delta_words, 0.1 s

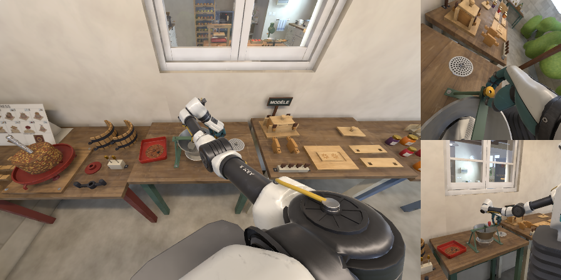R 35 576 578, 0 100 1, 99 0 -17, 22, tips 14 29 124, 24 65 125, 6 66 125, -10 42 56, -22 42 51. Base. Head -29 47. Camera 760, 0 73 69, 100 0 0

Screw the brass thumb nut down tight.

R left 1 down 1 near 1 tipnear 1 cw 4 close 15t501516495i499492498m500491497r500500500l501499501 B500500500
